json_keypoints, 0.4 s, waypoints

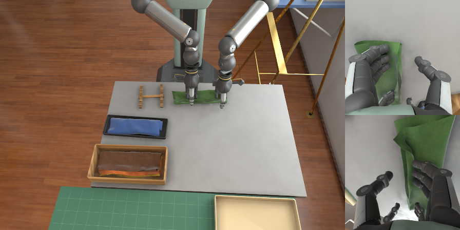R 673 41 813, 37 4 -93, -93 -2 -37, 41, tips 0 -30 145, 23 28 147, 0 28 146, -23 29 146. L 669 193 805, 18 1 -98, 98 1 18, 53, tips 0 36 145, 23 -35 146, 0 -34 146, -23 -34 147. Base. Camera 1451 35 1870, -54 -7 -84, -7 100 -4
{"right": {"points": [628.4, 36.1, 924.2, 700.7, 41.1, 823.9, 644.3, 40.0, 801.5], "thumb": [0.0, -30.0, 144.9], "index": [23.0, 28.3, 146.5], "middle": [0.0, 28.4, 146.5], "ring": [-23.0, 28.8, 146.5]}, "left": {"points": [647.6, 191.3, 923.0, 704.9, 193.2, 811.5, 633.4, 192.5, 798.5], "thumb": [0.0, 35.9, 145.1], "index": [23.0, -34.5, 146.1], "middle": [0.0, -34.5, 146.1], "ring": [-23.0, -34.4, 146.6]}, "base": [0.0, 0.0, 0.000]}

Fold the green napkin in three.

{"right": {"points": [643.1, 36.4, 924.7, 715.5, 41.4, 824.4, 659.4, 40.4, 802.1], "thumb": [0.0, -29.9, 145.0], "index": [23.0, 28.2, 146.8], "middle": [0.0, 28.3, 146.5], "ring": [-23.0, 28.7, 146.5]}, "left": {"points": [647.4, 191.5, 921.9, 705.2, 193.6, 810.5, 633.3, 192.9, 797.2], "thumb": [0.0, 36.2, 145.1], "index": [23.0, -34.7, 146.0], "middle": [0.0, -34.6, 146.0], "ring": [-23.0, -35.5, 147.4]}, "base": [0.2, -0.1, 0.000]}
